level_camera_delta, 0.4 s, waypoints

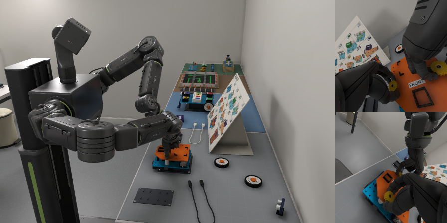R -10 570 939, -1 100 -2, 4 2 100, 22, tips 13 23 104, 20 57 105, 5 57 105, -8 34 55, -18 33 50. L 6 569 1042, 0 100 0, -99 0 -16, 22, tips 13 -22 104, 20 -56 105, 5 -57 105, -8 -34 55, -18 -33 50. Base. Camera 645, -1 38 92, 100 1 0

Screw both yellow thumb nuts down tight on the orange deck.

R499500502500596499483t501510498i499494499m500495498r500500496l501500497 L500499501500597500483t500489498i500507498m500505498r500499496l501499496 B500500500
